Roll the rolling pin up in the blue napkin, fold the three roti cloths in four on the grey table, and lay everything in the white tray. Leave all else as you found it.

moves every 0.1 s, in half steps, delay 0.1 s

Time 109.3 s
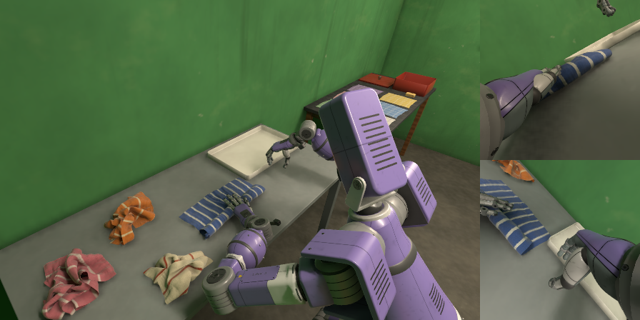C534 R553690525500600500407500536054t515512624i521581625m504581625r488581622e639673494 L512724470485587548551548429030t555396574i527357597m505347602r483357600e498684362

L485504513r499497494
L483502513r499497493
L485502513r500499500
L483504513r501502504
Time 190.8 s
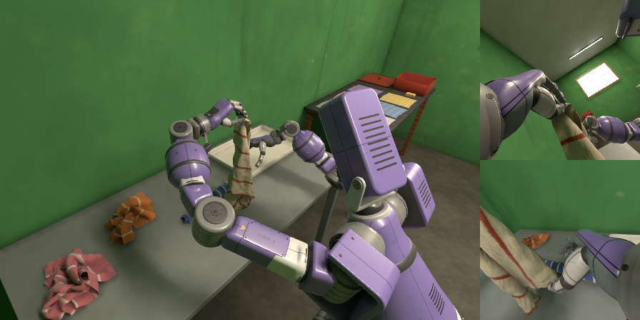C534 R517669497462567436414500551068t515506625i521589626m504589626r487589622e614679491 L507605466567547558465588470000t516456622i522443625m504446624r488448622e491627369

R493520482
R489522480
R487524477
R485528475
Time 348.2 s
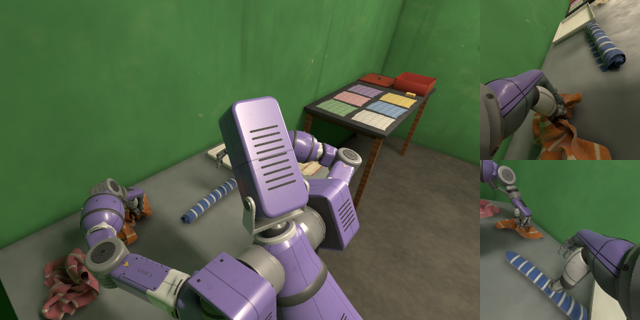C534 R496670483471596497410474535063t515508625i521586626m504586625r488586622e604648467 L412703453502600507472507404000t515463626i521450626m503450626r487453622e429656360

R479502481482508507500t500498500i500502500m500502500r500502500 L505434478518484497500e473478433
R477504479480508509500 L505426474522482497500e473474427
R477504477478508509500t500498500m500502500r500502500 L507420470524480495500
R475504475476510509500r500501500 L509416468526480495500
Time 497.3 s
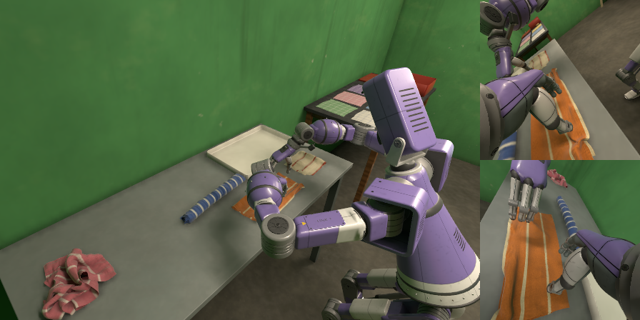C534 R555699520501600499406500465073t515503625i521591626m504591626r487591622e650656544 L549698474500600500435500424070t515495624i521411625m504411625r487410622e534653384

R447506482502464500500t500498500i500502500m500502500r500502500 L523506531t500501500i500499500m500499500r500499500e497504528
R441508476502460500500 L525508533t500503500i500497500m500497500r500497500e497504532
R441512474500462502500t500498500i500502500m500502500r500502500 L525510533t500501500i499499500m500499500r500499500e497504532
R445514474500466502500 L525514533t500503500i499497500m500497500r500497500
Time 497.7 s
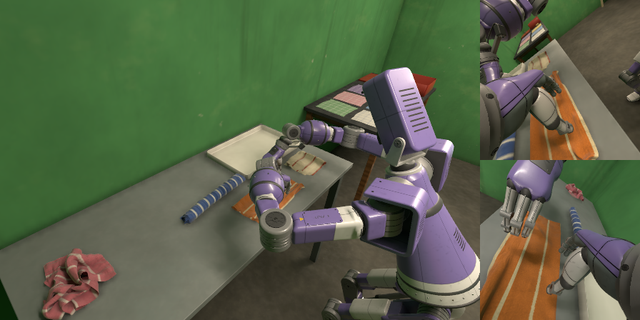C534 R544700515501600499419500442077t515501625i521593626m504593626r487593622e637657538 L553700480500600500435500424075t515498624i521408625m504408625r487407622e534654390

R453514476500470502500 L523516531i500498500
R463516481502476500500 L517516525t500502500
R475518485500484500500 L511518518
R484524489500490500500 L508522512
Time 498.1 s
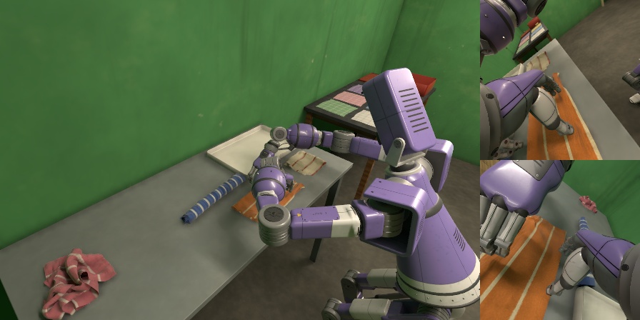C534 R535704511501600499432500427079t515499625i521594626m504594626r487594622e623658528 L557703486500600500435500424079t515500624i521406625m504406625r487405622e533656396

R490530492 L506528510
R494534494502496500500 L504534508
R494534496 L502536506
R496528498500498502500 L500528504
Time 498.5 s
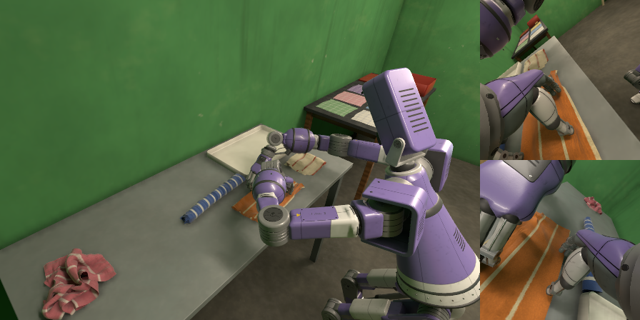C534 R533709509501600499435500424079t515499625i521594626m504594626r487594622e619661524 L558708488501600500435500424079t515500624i521406625m504406625r487405622e534659398

R500520500 L500520502
R500510500500500500500 L500512500
hold
hold
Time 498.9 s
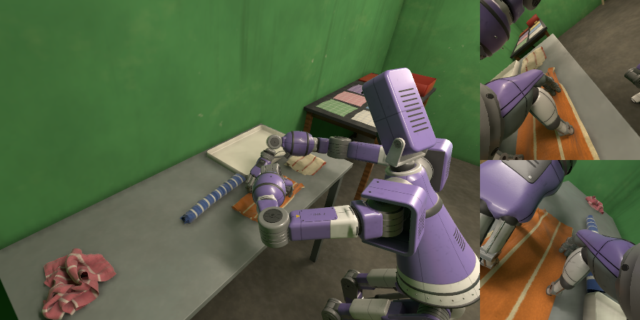C534 R533713509501600499435500424079t515499625i521594626m504594626r487594622e618663523 L558713489500600500435500424079t515500624i521406625m504406625r487405622e534661399

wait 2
R500502500 L500502500
R500504500 L500504500
R500508500 L500506500
R500508500 L500508500
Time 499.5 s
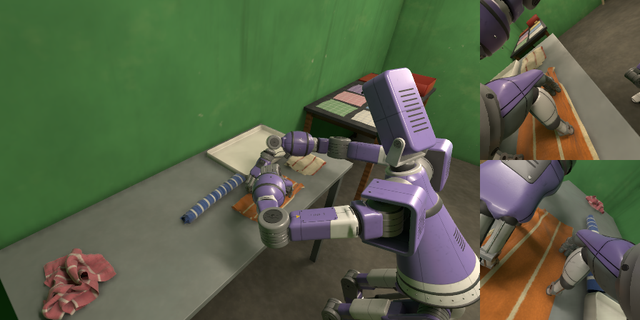C534 R533713509501600499435500424079t515499625i521594626m504594626r487594622e618663522 L558713489500600500435500424079t515500624i521406625m504406625r487405622e534661399

R500508500 L500508500
R500508500 L500508500
L500510500
R502508500 L500510500
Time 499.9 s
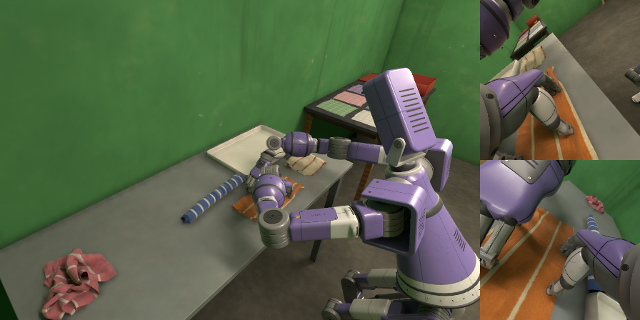C534 R533714509500600499435499424079t514499625i521594626m504594625r487594622e618664522 L558714489500600500435501424080t515501624i521406625m504406625r487405622e535662399

Rt501500500m500501500 Lm500499501
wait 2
R500508500
Rm501501501
Rt501503500i500497500m501496501r500497500 Lt500496500i500504500m500504501r500503500
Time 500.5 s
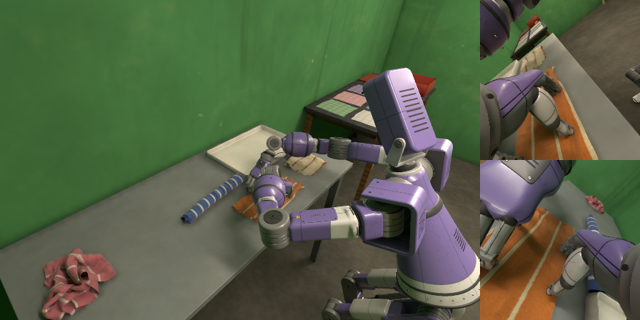C534 R533714509500600499435499424080t514499625i521594626m504594625r487594622e618664522 L558714489500600501435501424080t515501624i521406625m504407625r487405622e535662399

Rt501504500i500496500m500495501r500496500 L498508500t500495500i500505500m500505500r500504500
Rt500504500i500496500m500495500r500496500 Lt500494500i500505500m500505500r500504500
Rt500505500i500496500m500495500r500495500 L498508498t500494500i500505500m500505500r500505500
R502510502t500505500i500496500m500495500r500495500 Lt500494500i500506500m500505500r500505500
Ri500496500m500495500r500495500 Lt500494500i500506500m500505500r500505500
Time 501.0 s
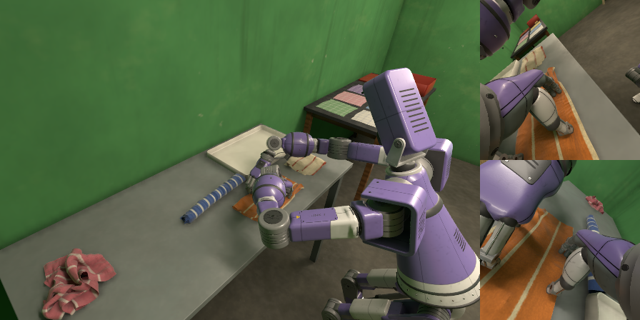C534 R533714509500600499435499424074t515501624i521590626m504591625r487590622e618664522 L558714489501600501435501424074t515499624i521410625m504410625r487409622e535662399

Rt500505500i500496500m500495500r500495500 Lt500494500i500506500m500505500r500505500
R500508502t500506500i500495500m500495500r500495500 Lt501494500i500506500m500505500r500505500
Ri500495500m500495501r500495500 Lt501493500r500505500
Rt500506500i500495500m500495500r500495500 Li500505500m500505500r500505500
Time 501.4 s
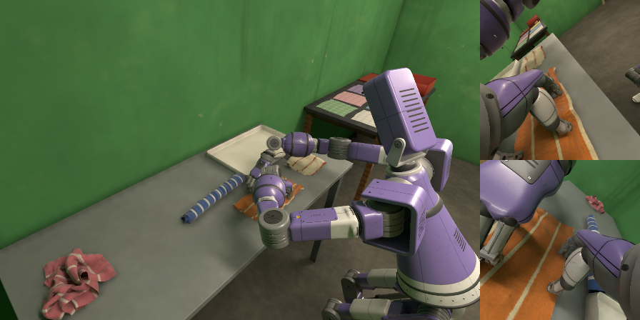C534 R533714509500600499435500424066t515505624i521586625m504586625r487583622e618664522 L558714489500600501435501424063t514494624i521417625m504415625r487417622e535662399

Rt500506500i500495500m500495500r500495500 Lt500493500i500505500r500505500
Rt500506500i500495500m500495500r500495500 Li500505500m500504500r500505500
Rt500506500i500495500m500496500r500495500 Lt500494500i500505500m500504500r500505500
Rt501506500i500495500m500495500r500495500 Li500505500m500504500r500505500
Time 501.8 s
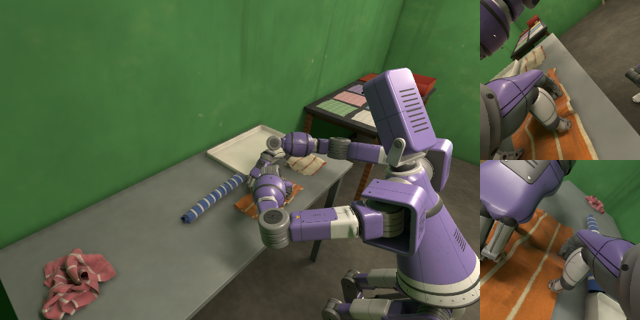C534 R533714509500600499435500424056t514509624i521581625m504580625r487577622e618664522 L558714489500600501435501424053t514488624i521421625m504420625r487423622e535662399

Rt501506500i500495500m500496500r500495500 Lt501495500i500505500m500504500r500505500
Ri500495500m500496500r500494500 Lt501495500i500505500m500504500r500506500
Rt500505500i500495500m500496500r500494500 Li500505500m500504500r500506500
Rt500505500i500495500m500496500r500494500 Lt500495500m500504500r500506500
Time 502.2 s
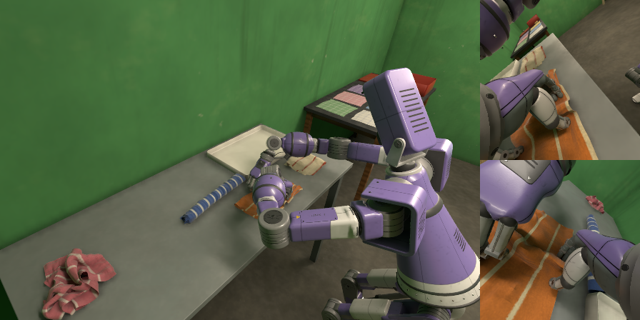C534 R533714509500600499435500424047t515514624i521577625m504575625r487571622e618664522 L558714489501600501435501424045t515485624i521425625m504425625r487429622e535662399

Rt500505500i500495500m500496500r500494500 Li500505500m500504500r500506500
Rt500505500i500495500m500496500r500494500 Lt500496500m500504500r500506500
Rt500505500i500495500m500496500r500494500 Lt500496500i500505500m500504500r500506500
Rt500505500i500494500m500496500r500494500 Lt501496500i500505500m500504500r500506500
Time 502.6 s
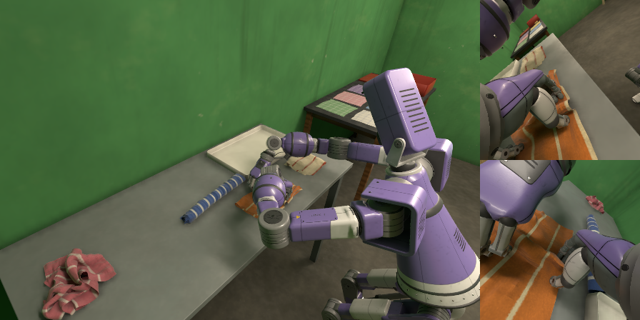C534 R533714509500600499435500424039t515517624i521572626m504570625r487563622e618663522 L558714489501600501435501424037t514481624i521429625m504430625r487437622e535662399

Rt500505500i500494500m500496500r500494500 Lt501495500m500504500r500506500
R502508502t500505500i500494500m500496500r500494500 Li500505500m500504500r500506500
Rt500506500i500494500m500496500r500494500 L498508498t500495500i500505500m500504500r500506500
Rt500506500i500494500m500496500r500494500 Li500505500m500504500r500506500
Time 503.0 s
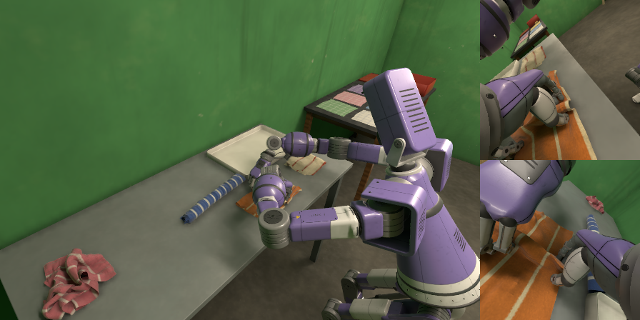C534 R533714509500600499435500424029t515521624i521566626m504565625r487555622e618663522 L558714489501600501435501424029t515478624i521433625m504435625r487444622e535662399

Rt500506500i500494499m500496500r500494499 Lt500495501i500505500m500504501r500506499
Rt500506500i500493499m500496500r500495499 Lt500495500i500505500m500504500r500505499
Rt500506500i500494500m500496500 Lt500494500i500505500m500504500
Rt500507500m500496500 L500508500t500493500i500506500m500505500
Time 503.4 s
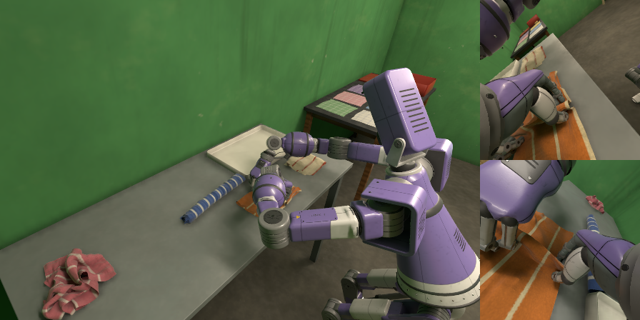C534 R533714509501600499435500424018t515527625i521559625m504560625r487548621e618663522 L558714489500600501435501424020t515474625i521438626m504440625r487451621e535662399

Rt500507500i500495500m500496500 Lt501494500i500506500
Rt500507500i500494500m500496501 Lt501493500i500506500m500505500
Rt501508499i500494499m500495500 Lt501493500i500507500m500505500
Rt501509499i500493498m500495500 Lt500493499i500507499m500505500
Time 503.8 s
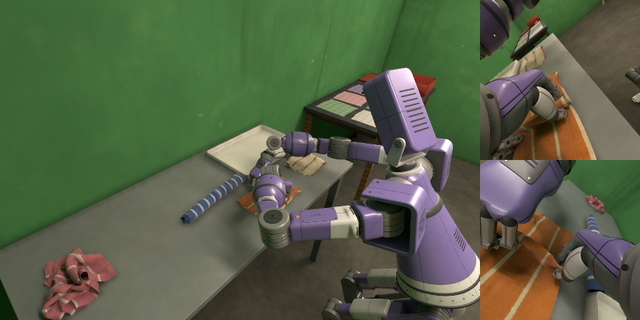C534 R533714509501600499435500424008t514531625i521554626m504555625r487547621e618663522 L558714489500600501435501424009t515468625i521444626m504445625r487453621e535662399

Rt501509499m500494499 Lt500492499i500508498m500505500
R500508500t501503499m500495500 Lt500496499m500506499
Rt501507498i499498499m500498499 Lt501488497i499506498m500503498
Rt502520493i499491496m501495497 Lt503475491i498513495m501507496
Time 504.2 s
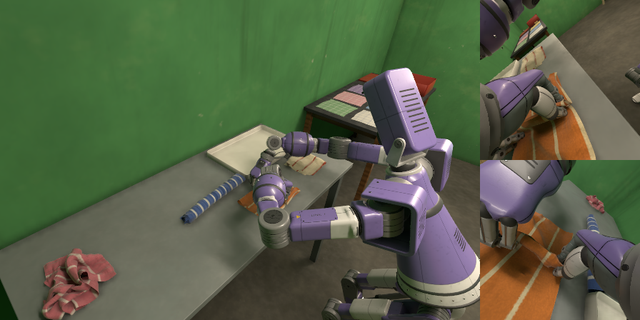C534 R533714509501600500435500424001t514534626i521550625m504551626r487547621e618663522 L559714489500600501435501424002t514466626i522449626m504448626r487453621e535662399

R500508500t504532487i498484493m501493495 L498508498t504464484i497519491m501509494
Rt505537483i498481491m501490494 Lt505464482i497520490m501511494
Lt505464483
hold
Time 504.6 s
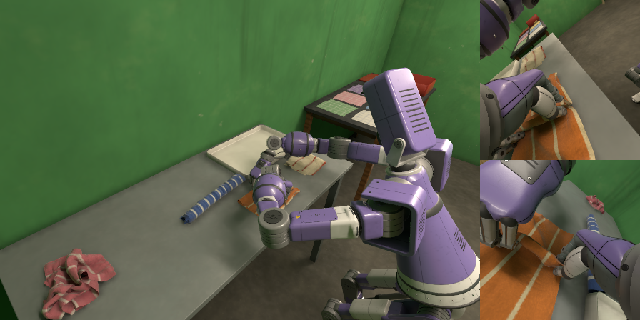C534 R533714509501600499435500424000t515536625i522551626m505551625r487547621e618663522 L558714489500600500435500424000t515464625i522450626m505448626r487453621e535662399

hold
L500508500
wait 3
R500504502 L500504498
R500500502 L500498498
R498492502 L500492498
R498484502502500502500 L502484500
R498478500 L502478500
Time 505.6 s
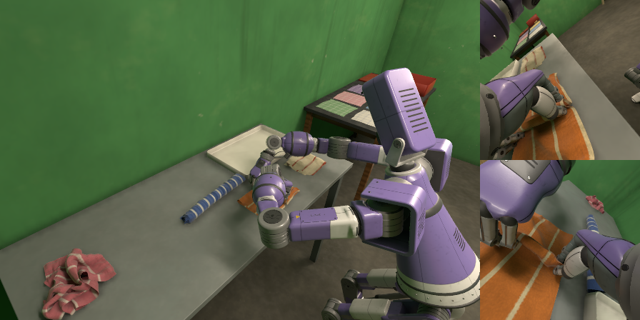C534 R533713509501600499435500424000t515537625i521551626m505551625r487547621e618663522 L558713488500600500435500424000t515463625i522450626m505448626r487453621e534662399

R500476500 L502474500
R500474500 L500472498
R500470500 L498470500
R500466500 L500466500
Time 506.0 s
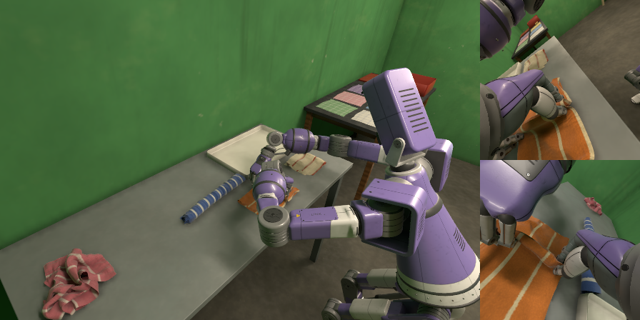C534 R532708509500600500435500424000t515537625i521551626m505551625r487547621e619661524 L558708488500600500435500424000t515463625i522450626m505448626r487453621e534660399

R500462500 L500462500
R500460500 L500460500
R500458500 L500458500
R500456500 L500458500e496472502
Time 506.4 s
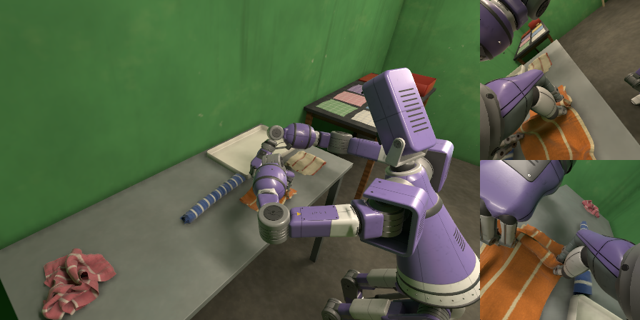C534 R532700509500600500435500424000t515537625i521551626m505551625r487547621e618658524 L558700488500600500435500424000t515463625i522450626m505448626r487453621e534657399

R500456500 L500456500e498474506
R500456500 L500456500498500502500e498476506
R500456500 L502456502
R500460500 L502460500
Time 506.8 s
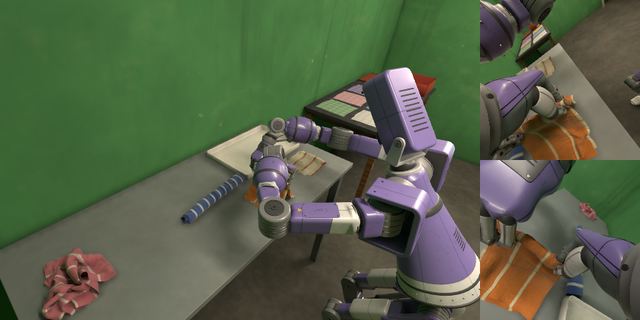C534 R532691509500600500435500424000t515537625i521551626m505551625r487547621e618653525 L558691488500600500435499424000t515463625i522450626m505448626r487453621e533652399

R500456500 L500458500
R500460500 L498460500
R500460500 L500458500
R500460500e496472498 L500458500
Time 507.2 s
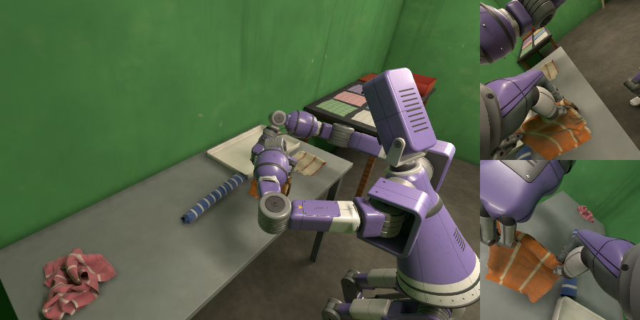C534 R532683509500600500435500424000t515537625i521551626m505551625r487547621e617649525 L558683488500600499435499424000t515463625i522450626m505448626r487453621e533648400

R500462500e494470498 L500462500
R500464500 L500466500
R500476498 L500476500
R498484500 L500484502
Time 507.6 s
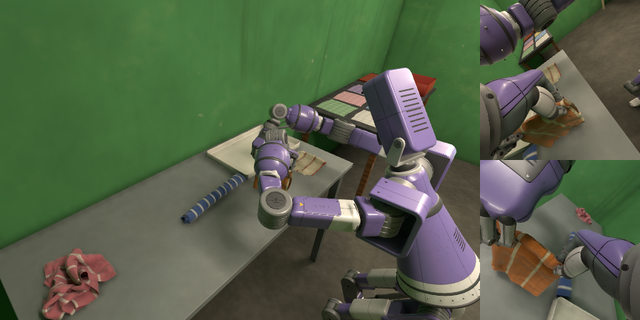C534 R532675509500600500435500424000t515537625i521551626m505551625r487547621e617643524 L558675488500600499435499424000t515463625i522450626m505448626r487453621e533645401

L500492500
R500498500
L500500500
hold
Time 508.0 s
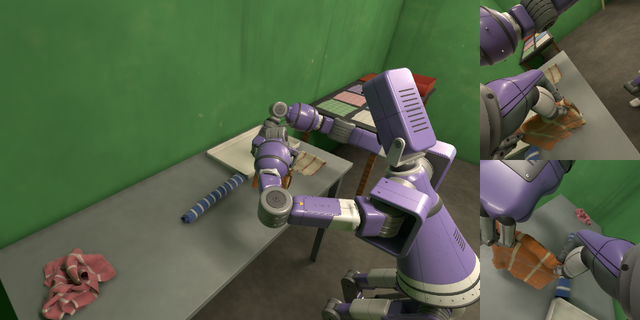C534 R532673509500600500435500424000t515537625i521551626m505551625r487547621e616642524 L558673488500600499435499424000t515463625i522450626m505448626r487453621e533644402

hold
hold
hold
hold
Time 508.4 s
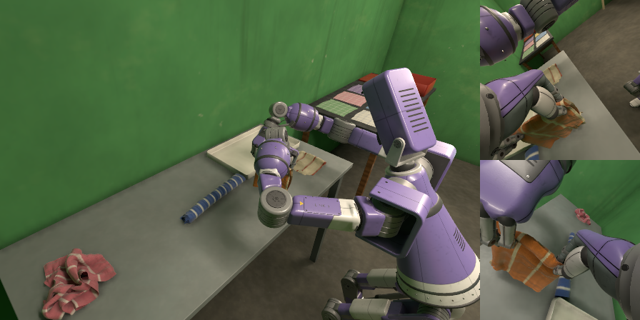C534 R532673509500600500435500424000t515537625i521551626m505551625r487547621e616642524 L558673489500600499435499424000t515463625i522450626m505448626r487453621e533644402

hold
hold
hold
hold
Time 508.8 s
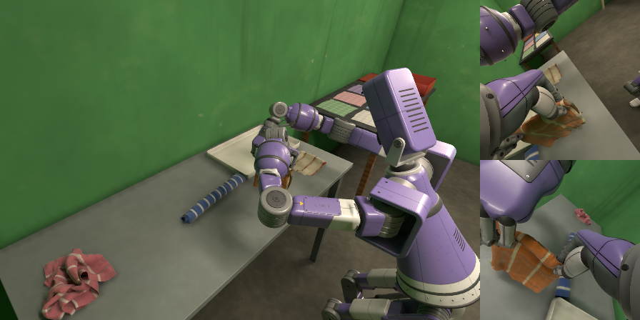C534 R532673509500600500435500424000t515537625i521551626m505551625r487547621e616642524 L558673489500600499435499424000t515463625i522450626m505448626r487453621e533644402

hold
hold
hold
hold
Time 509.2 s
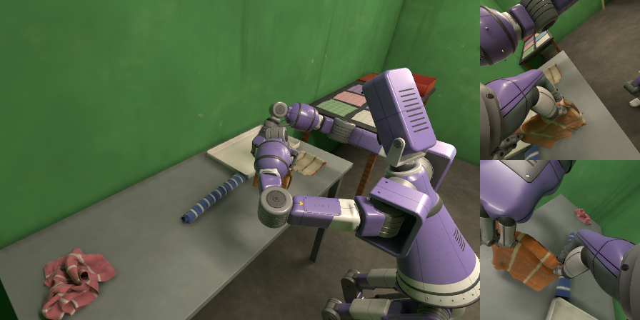C534 R532673509500600500435500424000t515537625i521551626m505551625r487547621e616642524 L558673489500600499435499424000t515463625i522450626m505448626r487453621e533644402

hold
hold
hold
hold
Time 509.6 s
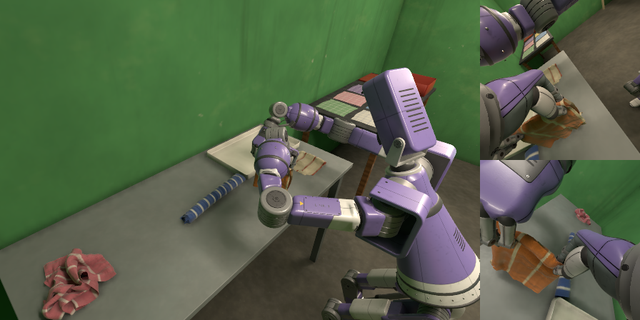C534 R532673509500600500435500424000t515537625i521551626m505551625r487547621e616642524 L558673489500600499435499424000t515463625i522450626m505448626r487453621e533644402

hold
hold
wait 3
R502502504 L502502502
R506506506498500502500 L506506506498500502500
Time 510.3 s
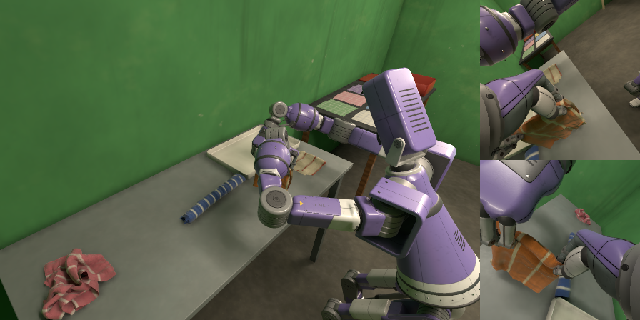C534 R532673509500600500435500424000t515537625i521551626m505551625r487547621e616642524 L558673488500600499435499424000t515463625i522450626m505448626r487453621e533644402

R512512512494500504500 L512514512496500504500
R515518519492500506500 L515518519494500506500
R519522523492500506500 L519520523494500506500e503492528
R521520525492500506500 L521520525494500506500
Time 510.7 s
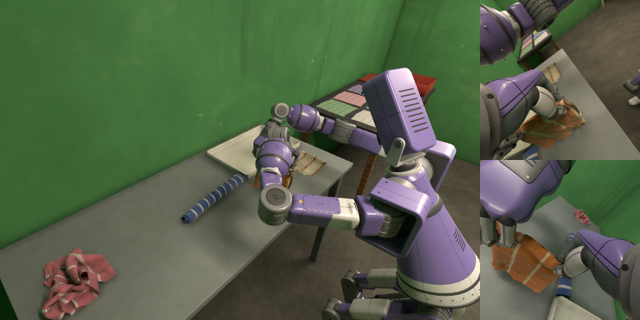C534 R534676511498600497435496424000t515537625i521551626m505551625r487547621e619645527 L560676491497600497435496424000t515463625i522450626m505448626r487453621e533644405

R523520525494500506500 L523520527494500506500
R525518527494500506500 L525518529494500506500
R525518529494500506500 L525518529494500506500
R525518529494500506500 L525518527496500506500
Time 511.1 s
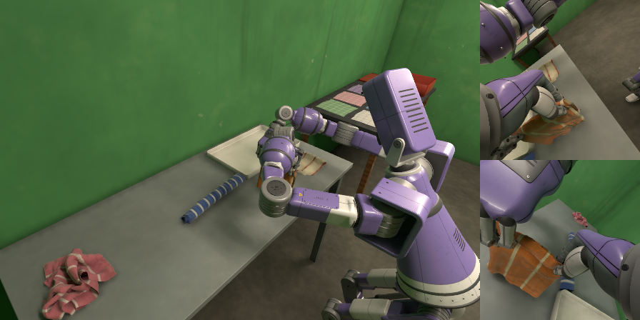C534 R539680516493599492436490424000t515537625i521551626m505551625r487547621e625651532 L565680496494599492436490424000t515463625i522450626m505448626r487453621e534643413

R525520529494500504500 L525518527496500506500
R525518527494500504500 L523518527496500504500
R523518527496500504500 L523518529496500504500
R523520527496500504500e528512513 L525520527496500504500
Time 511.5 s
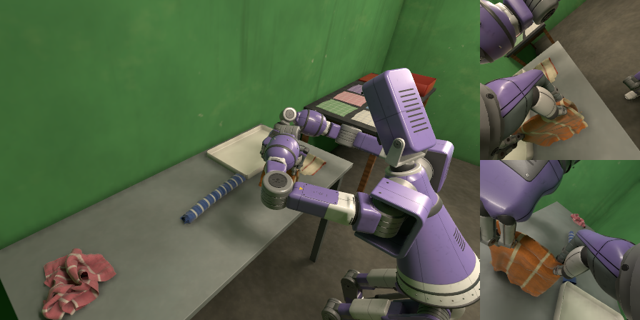C534 R544683522490599488436484425000t515537625i521551626m505551625r487547621e631655536 L569683502490599488436485425000t515463625i522450626m505448626r487453621e536643421

R523520527496500504500 L523520527496500504500
R523520527494500504500 L523520525496500504500
R523522525496500504500 L523522525496500504500
R521524525496500504500 L521522525496500504500
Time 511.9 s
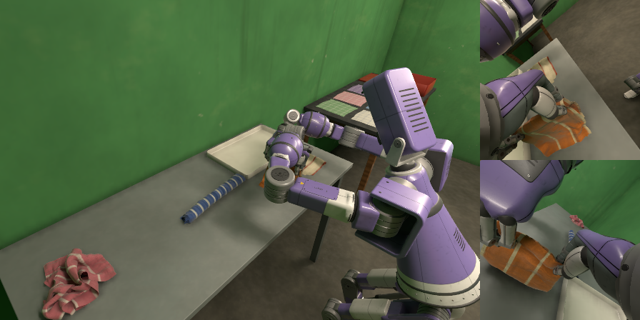C534 R548687527487598484436480426000t515537625i521551626m505551625r487547621e637658538 L574687507488598485437480425000t515463625i522450626m505448626r487453621e539644429

R521526523496500504500 L521524525496500504500e517498533
R521526525496500504500 L521526525496500504500
R521526523 L521526523498500504500
R519528523498500502500 L519526523498500502500
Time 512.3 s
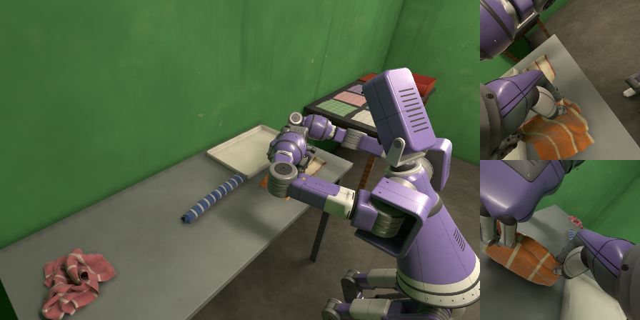C534 R552692532484597482437476426000t515537625i521551626m505551625r487547621e641662540 L578692512485597482437476426000t515463625i522450626m505448626r487453621e542644436

R519528521 L519526521
R519528521 L519528521
R519528521 L519530521
R517528521 L517528521
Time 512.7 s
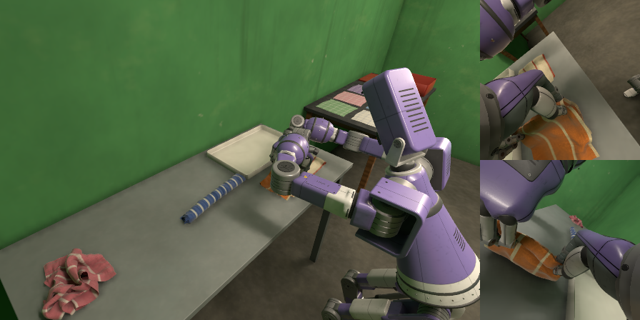C534 R556698537484597481437475426000t515537625i521551626m505551625r487547621e644665540 L582698517484597481437475426000t515463625i522450626m505448626r487453621e546646441

R517530521 L517530521
R517530521 L519530521
R517528521 L519528521
R517528521 L517526521
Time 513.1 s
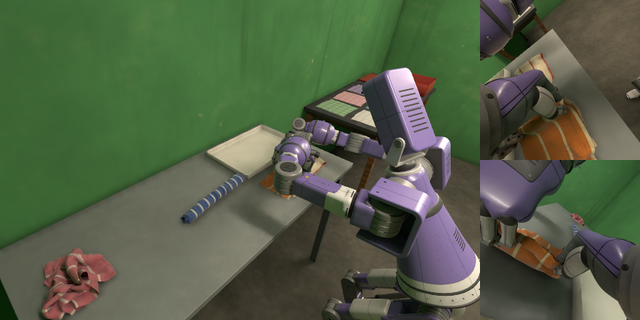C534 R560704541483597481437474427000t515537625i521551626m505551625r487547621e646668540 L586704521484597481437475426000t515463625i522450626m505448626r487453621e549650446

R517528519 L517526519
R515524517 L515524517
R511516514 L511516514
R508510510e502496502 L508510508
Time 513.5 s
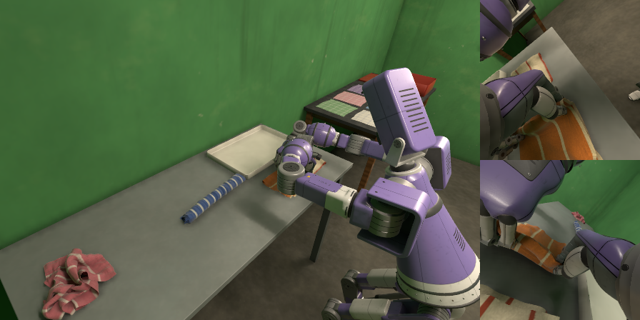C534 R563710545484597481437474426000t515537625i521551626m505551625r487547621e648669540 L589709525484597481437475426000t515463625i522450626m505448626r487453621e553653450

Re500494502 L504506504
hold
hold
hold
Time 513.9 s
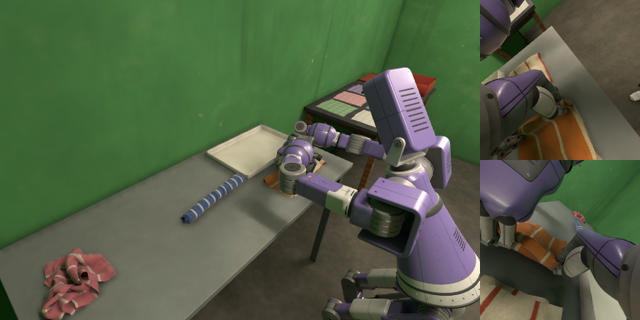C534 R564711546484597481437475426000t515537625i521551626m505551625r487547621e648669540 L590711526484597481437475426000t515463625i522450626m505448626r487453621e554654451

R500502500t504532485i498482491m500491495r500501500 L500500500500500502500t504468485i497518492m500510495
R502502500t502521492i499490495m500496497r500504501 Lt502479492i498509496m500505497r500497500
R502502502t501503498i500507500m499506499r500511501 Lt501497498i499495499m499494499r500489501
R504502502t500501500i500503500m499504500r500508500 L502502502t501498500i500494501m499497500r500492500
R504502504t500494500i499509500m499509500r501507499 L504502504t500505500i499490500m499492500r501492500
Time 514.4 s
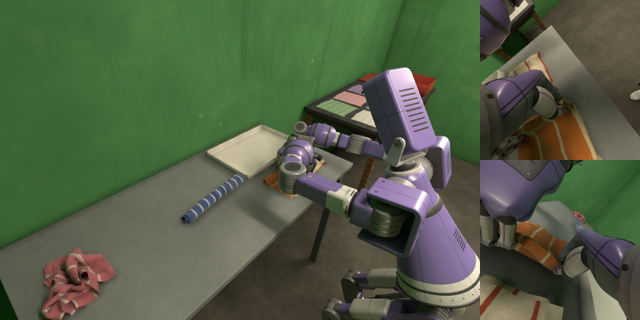C534 R564711546484597481437475426000t515538624i522553626m504553625r487551622e648669540 L590711526483597481437474426001t515462624i522447626m504446626r487449621e554653451

R504502504498500500500t500495500i499504499m500504500r500503500 L504502504t500504500i500495499m500496500r500497500
R504500506t500492500i500508500m500507500r500508500 L504500504t500508500i500493499m500493500r500492500
R504500504t500498500i500501500m500501500r500504500 L504500506t500502500i500500499m500499500r500497500
R506500506t500494500i500506500m500506500r500508500 L506500506t500506500i500495500m500495500r500493500
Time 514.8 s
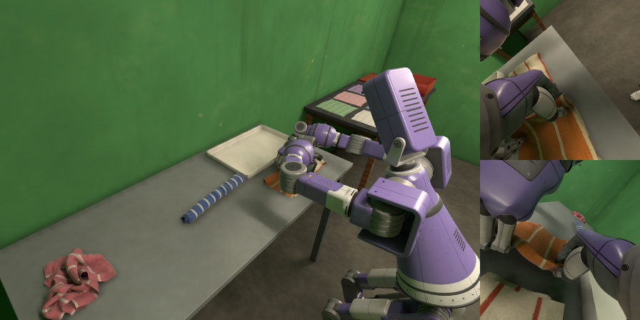C534 R565711547484597480437474427012t515533624i521561625m504560625r487559621e648669540 L591711527483597481437474426012t515466624i521439625m504439625r487440622e555654452

R508500506t500498500i500502500m500502500r500503500 L508500506498500502500t500502500i500498500m500498500r500497500
R508500508t500493500i500507500m500507500r500507500 L508500506t500507500i500493500m500493500r500493500
R508496508t500498500i500502500m500502500r500502500 L506496508500500500500t500502500i500498500m500498500r500498500
R508490510t500495500i500505500m500505500r500505500 L506490510t500505500i500495500m500495500r500495500
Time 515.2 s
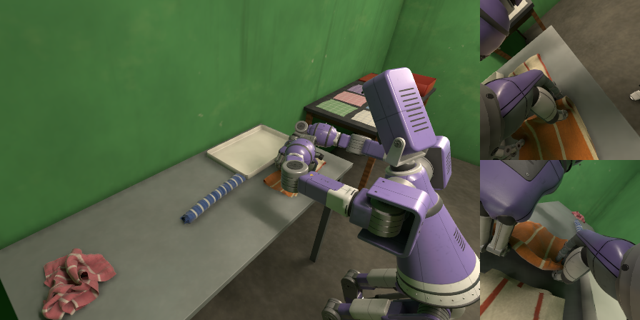C534 R566711548484597480437474427022t515529624i521565625m504565625r487566621e649669540 L592711528482596480438473427022t515471624i521435625m504435625r487434622e557654454

R508486510t500498500i500502500m500502500r500502500 L510486510t500502500i500498500m500498500r500498500
R512484512502498500500t500496500i500504500m500504500r500504500 L514484513t500504500i500496500m500496500r500496500e510484510
R513482515i500502500r500502500 L513482515502500498500i500498500r500498500
R513480515504500496500t500496500i500503500m500504500r500503500 L511480514504500496500t500504500i500497500m500496500r500497500
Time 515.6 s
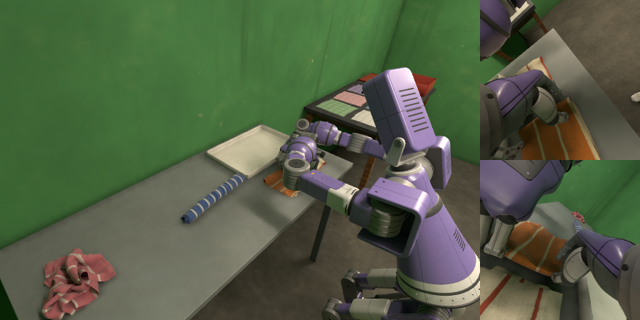C534 R568709551484597480438474426030t515524624i521570625m504570625r487570621e649668541 L594709530483597480438474426030t515475624i521430625m504431625r487430622e558652455

R511476514506502494500m500502500 L511476514508500494500m500498500
R508470508508500492500t500496500i500504500m500504500r500504500 L508470508508500492500t500504500i500496500m500496500r500496500
R502462504510500492500i500502500m500502500r500502500 L504462504510500492500i500498500m500498500r500498500
R500450500510500490500t500495500i500505500m500504500r500504500 L500450500510500490500t501505500i500495500m500495500r500495500
